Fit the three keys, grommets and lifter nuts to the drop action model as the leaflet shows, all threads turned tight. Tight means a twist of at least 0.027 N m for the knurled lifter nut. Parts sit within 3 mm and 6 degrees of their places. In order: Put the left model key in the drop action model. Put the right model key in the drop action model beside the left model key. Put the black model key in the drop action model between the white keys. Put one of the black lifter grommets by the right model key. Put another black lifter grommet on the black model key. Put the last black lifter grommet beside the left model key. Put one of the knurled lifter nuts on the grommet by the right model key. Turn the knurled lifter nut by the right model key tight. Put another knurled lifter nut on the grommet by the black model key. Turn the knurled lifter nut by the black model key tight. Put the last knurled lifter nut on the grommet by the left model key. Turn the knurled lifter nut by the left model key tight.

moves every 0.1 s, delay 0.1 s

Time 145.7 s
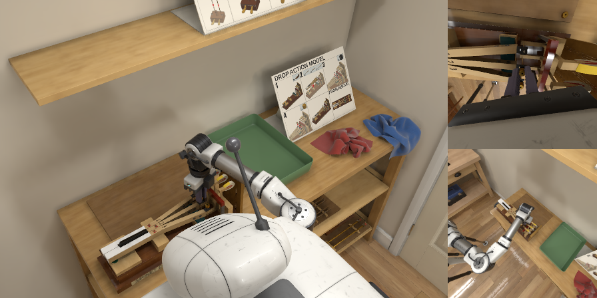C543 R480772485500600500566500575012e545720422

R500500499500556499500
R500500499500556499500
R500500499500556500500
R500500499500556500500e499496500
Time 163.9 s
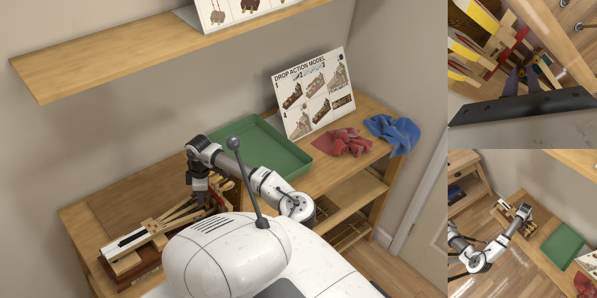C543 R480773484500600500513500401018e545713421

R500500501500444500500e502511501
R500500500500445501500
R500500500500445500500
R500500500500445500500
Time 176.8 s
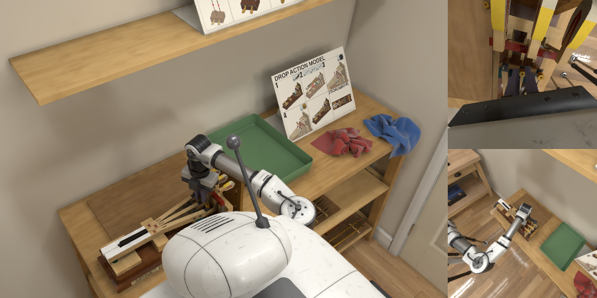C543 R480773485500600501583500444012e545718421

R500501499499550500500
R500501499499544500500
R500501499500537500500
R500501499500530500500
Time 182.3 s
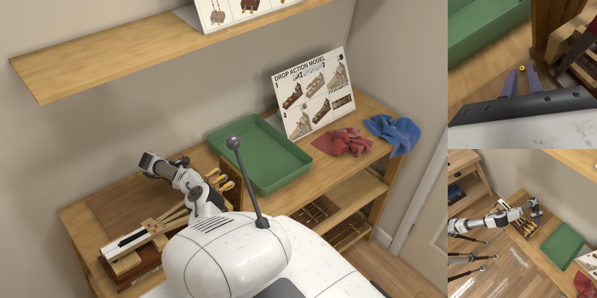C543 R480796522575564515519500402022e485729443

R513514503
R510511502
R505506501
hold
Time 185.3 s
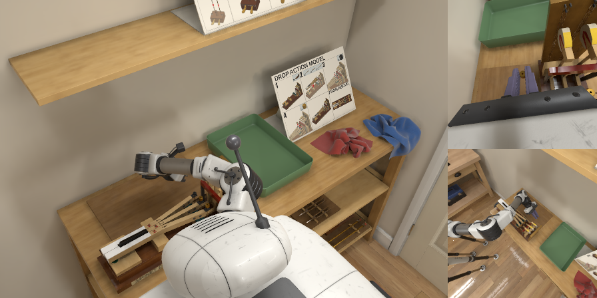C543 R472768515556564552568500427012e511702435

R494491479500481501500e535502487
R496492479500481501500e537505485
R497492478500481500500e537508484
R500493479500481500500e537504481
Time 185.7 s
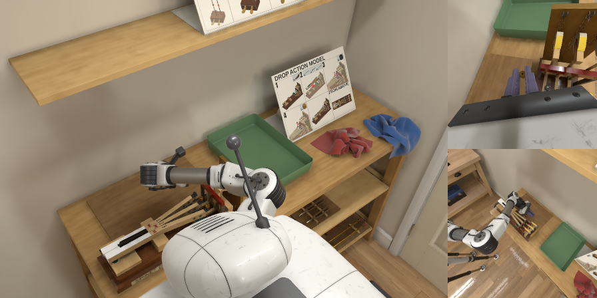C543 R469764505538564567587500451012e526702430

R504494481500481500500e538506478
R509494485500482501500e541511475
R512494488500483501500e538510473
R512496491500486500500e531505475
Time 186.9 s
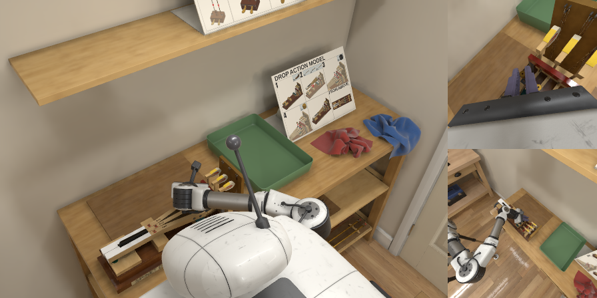C543 R474768494506564576600500493012e552710413

R500500500
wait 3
R500501500
R501503500
R501505500
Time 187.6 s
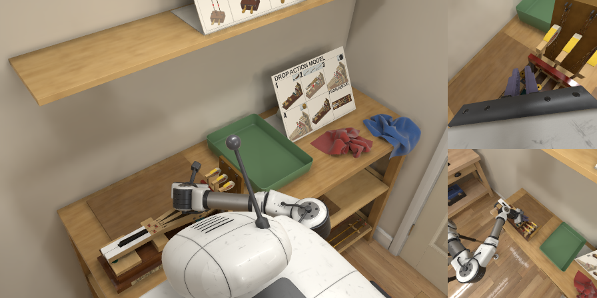C543 R474768494506564576600500493012e552710413

R501506500500500501500
R500507499
R500507499
R500505500
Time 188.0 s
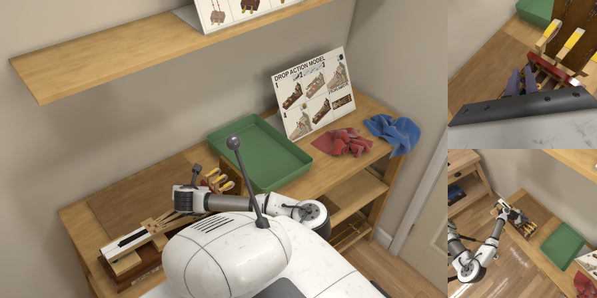C543 R475770494506564577600500492012e552712413

R500500500500500500500
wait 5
R500500500499500500515
R500500500499500500511
hold
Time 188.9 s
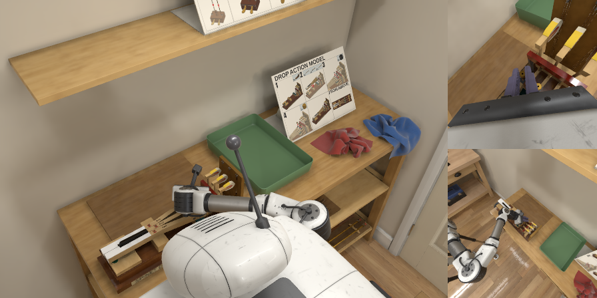C543 R475771494505564576600500493012e552713413

hold
hold
hold
hold
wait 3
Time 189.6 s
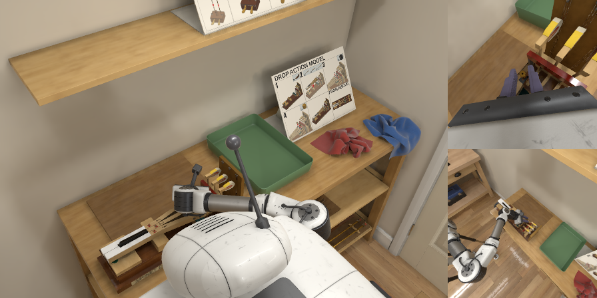C543 R475771494506565576600500493023e552713413

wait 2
R500500500497500500500
R500501500493500500500
R500501500489500500500
R501501500486500500500
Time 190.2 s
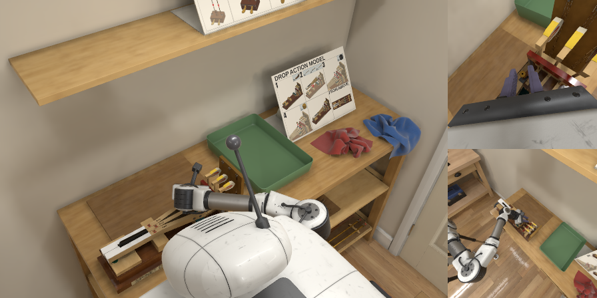C543 R475771494505568573600500493023e552712414

R501500499483500501500
R501500499481500501500
R500500499480500501500
R500501498480500501500
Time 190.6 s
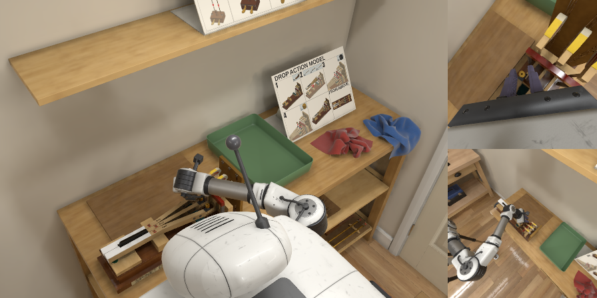C543 R475771494504583556600500493023e549709415

R500502498481500501500
R500502498481500501500
R500503498480500501500
R500503498481500501500
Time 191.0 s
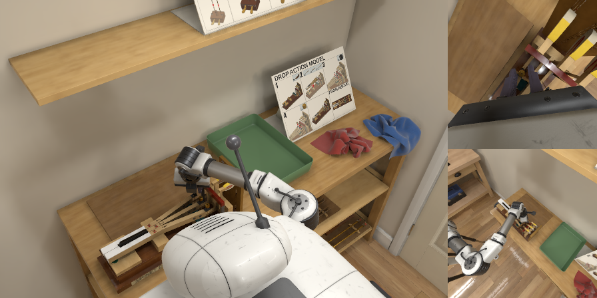C543 R475771493503595531600500493023e545709419

R500503498483500501500
R500502498485500501500
R500502499488500501500
R500501499492500500500
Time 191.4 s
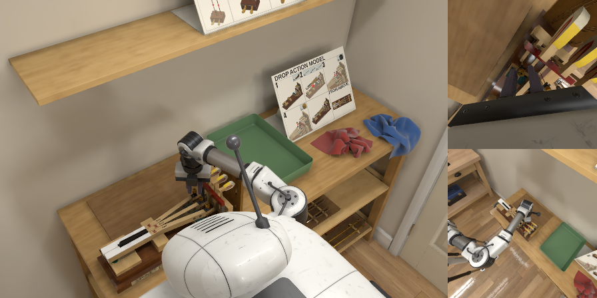C543 R474772492501600509600500493023e539712425

hold
R500500500
R500500500500500500500
hold
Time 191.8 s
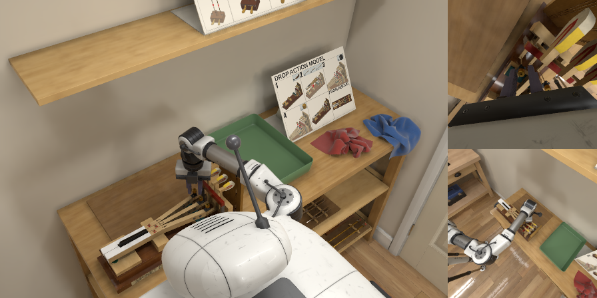C543 R474773492500600500600500493023e537713427

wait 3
R500500501500489500500
R500500501500476500500
R500500500500462500500
R500499500500451501500
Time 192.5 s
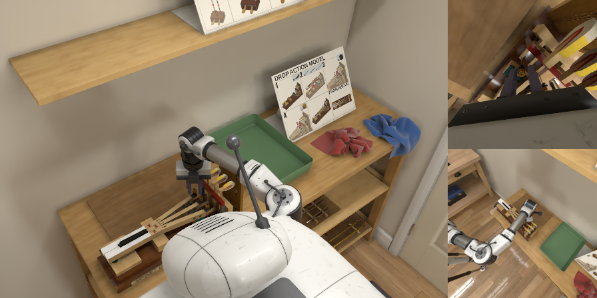C543 R474773492500600500600500509023e537714427

R500499500500445501500
R500500501500444501500
R500500500499444500500
R500500500499445500500
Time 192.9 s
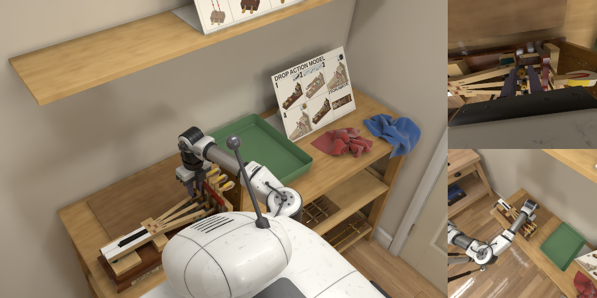C543 R474772492500600500568500573023e537716427

R499499500500444501500
R500499501500444501500
R500499501500444501500
R500500500500444500500
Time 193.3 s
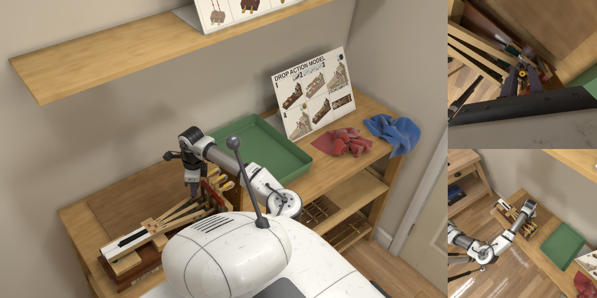C543 R474772492500600500495500600023e537718427

R500500500500444500500
R499500500499444501500
R499499500499445501500
R500500500500445501500
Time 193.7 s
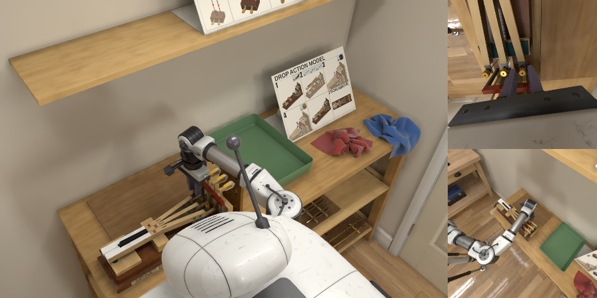C543 R474772492500600500432500573023e537720428

R500500500500444500500
R500500501500447500500
R499499501500466500500
R500500500500487500500
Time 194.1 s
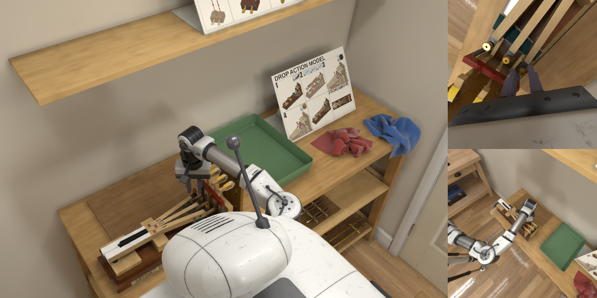C543 R474772493500600500400500494023e537722428

hold
hold
R500500500500501500485
R500500500500503500500
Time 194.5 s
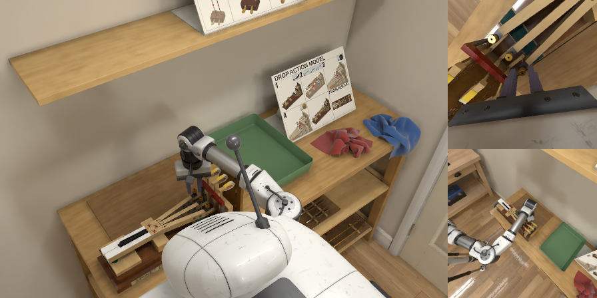C543 R474772493500600500402500483023e537722428

R500500500500507500500
R500500500500513500500
R500500500500530500500e500501500
R500500500500546500500
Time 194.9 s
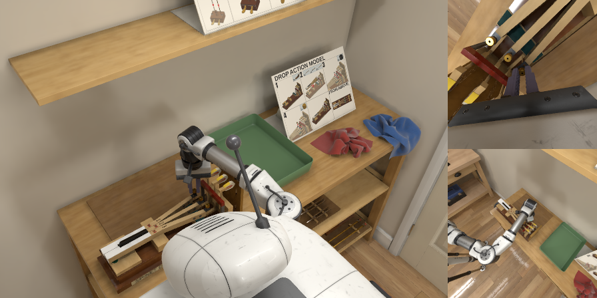C543 R474772493500600500400500492013e537722428

R500500500500555499500
R500500500500557499500
R500500500500557499500
R500500500501557500500
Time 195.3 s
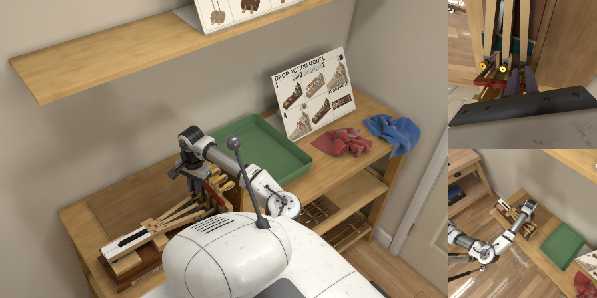C543 R474772493500600499414501552013e537721428

R499500500501557499500
R499500500500557499500
R499500501500557499500
R500500501501557500500
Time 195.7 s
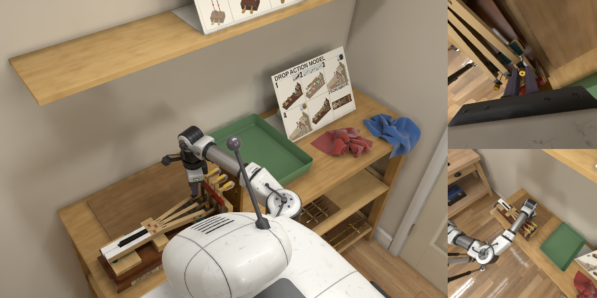C543 R474772492500600499489501599013e537718428

R500500501501557499500
R500500501500557499500
R500500501500557499500e499496500
R500500501501557499500
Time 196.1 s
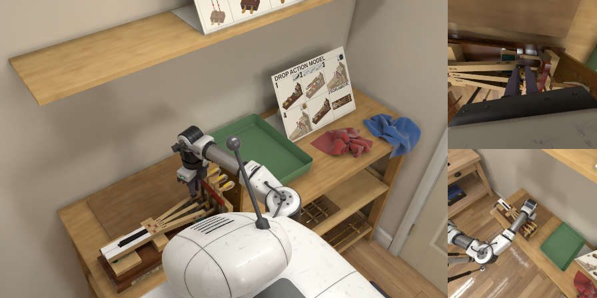C543 R474772492500600499564501576012e536715427

R500500501501557499500
R500500501501557499500
R500500501501557499500
R500500501501557499500
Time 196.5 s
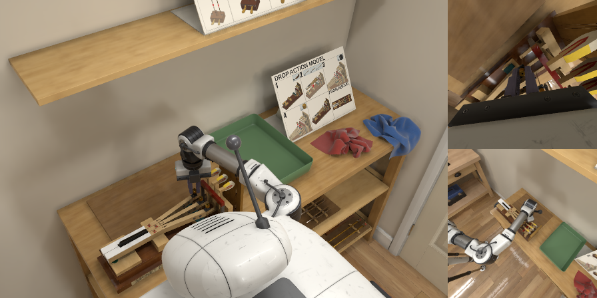C543 R474772492500600499600500506012e536713427

R500500501500557499500
R500500501500557499500
R500500501501557499500
R500501500501557499500
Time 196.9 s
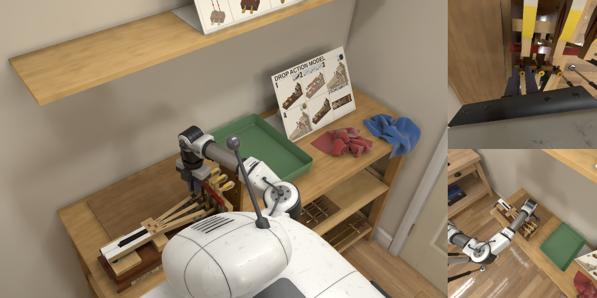C543 R474772492500600499579500439012e535709426

R500501500500557499500
R500501500500557499500
R501501500500557499500e496490499
R501501500500553499500
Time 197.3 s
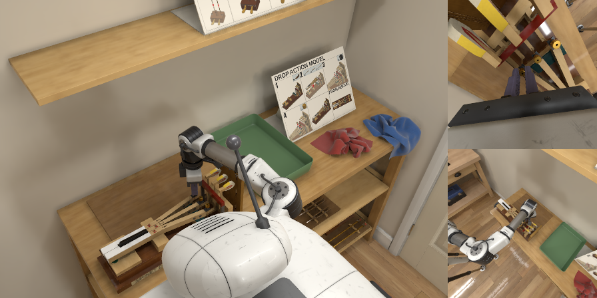C543 R474772492500600500500500400012e534705426

R500501500500535499500
hold
hold
R500501500499500500500
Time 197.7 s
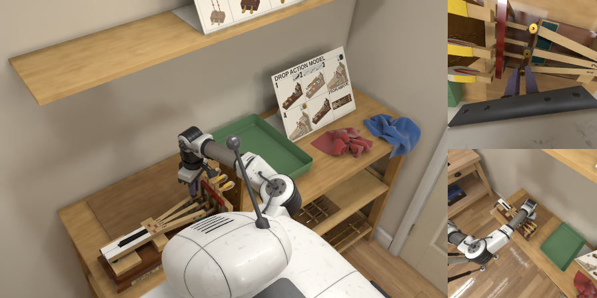C543 R474772493500600500451500413012e533702425

hold
hold
R500501500500499500515
R500501500500497500506
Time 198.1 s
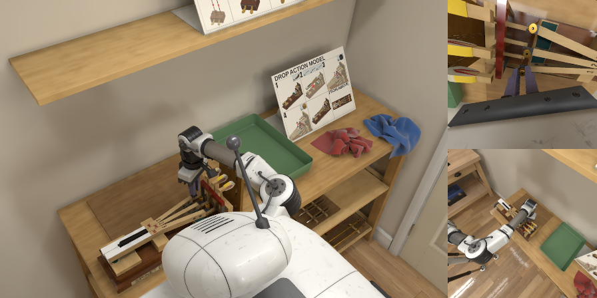C543 R474772493500600500451500413012e533702425

R500501500500493500500
R500501500500486500500
R500501500500470500500
R500500500500454501500
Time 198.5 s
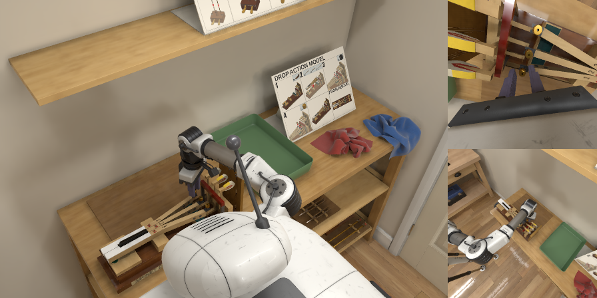C543 R474772493500600500464500407022e533702425

R500499500499446501500
R500499501499444501500
R500500501500444501500e504514502
R500500500500444501500
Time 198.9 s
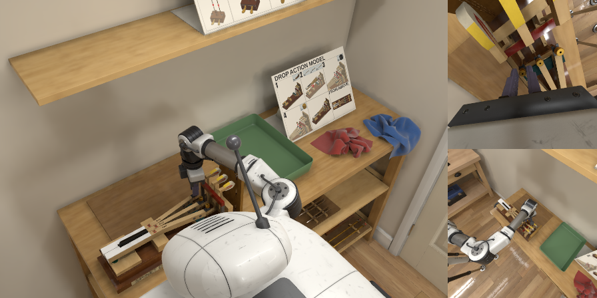C543 R474772493500600499539499408018e535706426

R500500500500444501500
R500500500500444500500
R500500500500443501500
R500500500500443501500
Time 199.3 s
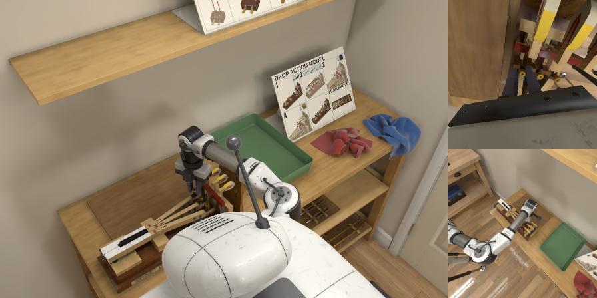C543 R474772493500600499593499464018e536711427

R501500500500444501500
R500500500500444501500
R500500500500444501500
R500500500500444500500
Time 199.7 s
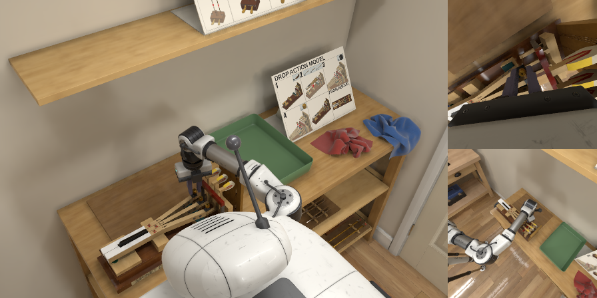C543 R474772492500600499594500533018e537714427

R500500500500444500500
R499500500500444501500
R500500500500444501500
R500500500500444501500
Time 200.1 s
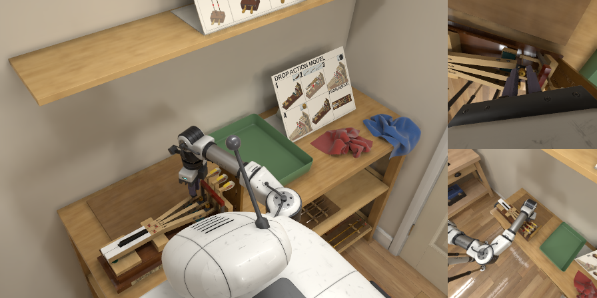C543 R474772493500600500533500594018e537717427

R500500500499443500500
R500500500499443500500
R500500501500444501500
R500500500500444501500
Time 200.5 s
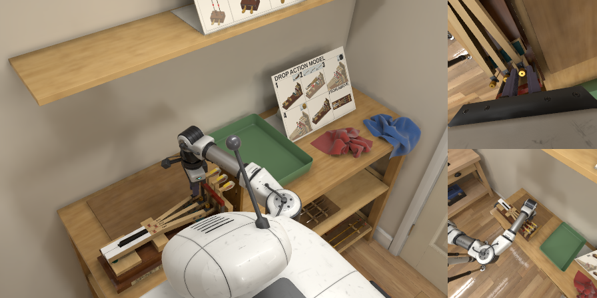C543 R474772493500600499455501589018e537719428

R500500500500444500500
R500500500500444500500
R500500500499444501500
R500500500499447501500
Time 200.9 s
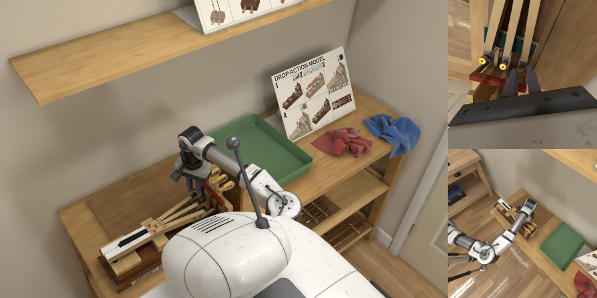C543 R474772493500600500405500530018e537721428

R500500500500466500500
hold
R500500500500498500500
hold
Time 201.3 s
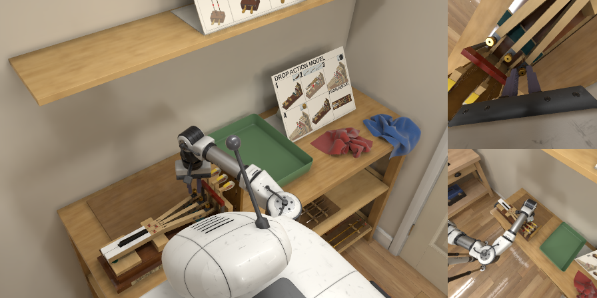C543 R474772493500600500401500490018e537722428

hold
R500500500500501500490
R500500500500503500500e501505500
R500500500500507500500e500502500
R500500500500513500500
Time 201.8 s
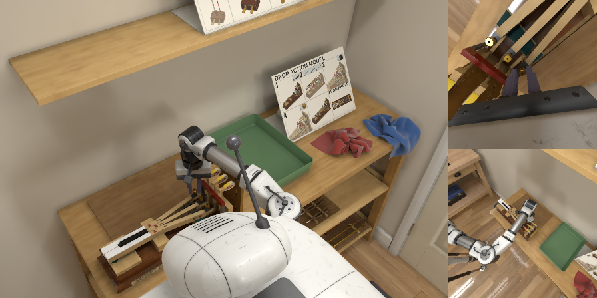C543 R474772493500600500400500491013e537722428

R500500500500529499500
R500500500500546499500
R500500500501555499500
R500500500501556500500
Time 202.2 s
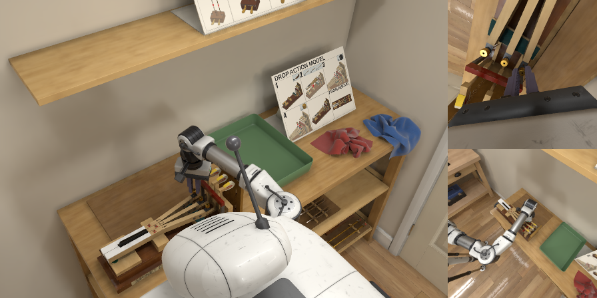C543 R474772493500600499405501530013e537721428

R500500500500556500500
R499500500500556500500
R499501500500556499500
R499501500500556499500e500499500
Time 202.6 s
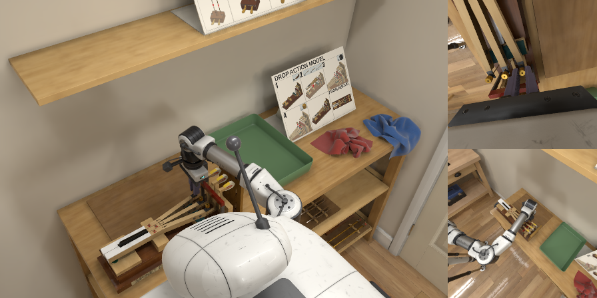C543 R474772492500600499456501590013e537719428

R500501501500556499500
R500501501501556499500
R500501501501556499500
R500501501501557499500
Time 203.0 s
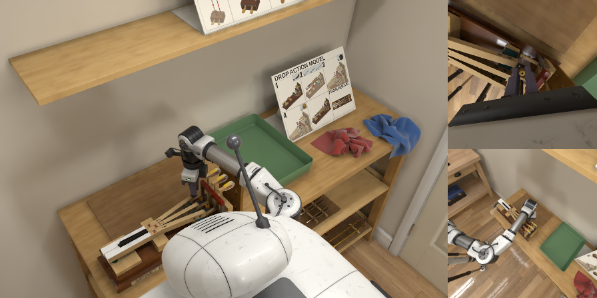C543 R474772492500600499533501594012e537718428

R500501501501557500500
R500501501501556499500
R500501501500556499500
R500501501500556499500
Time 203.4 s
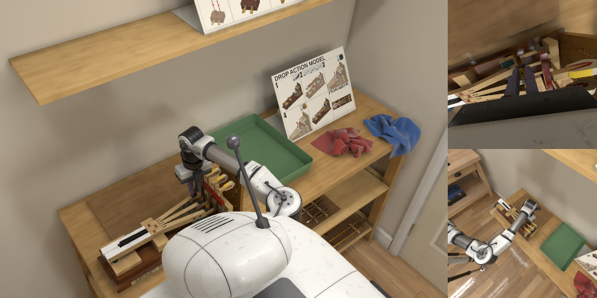C543 R474772492500600500586500550012e537715427

R500501501501556499500
R500501501501556499500
R500501501500557499500
R500501501500557499500
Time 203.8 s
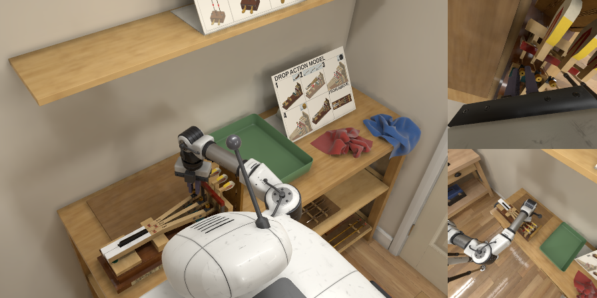C543 R474772492500600500593500464012e536712427

R500501501500556499500
R501501501500556499500
R501501501500556499500
R501501500500556498500
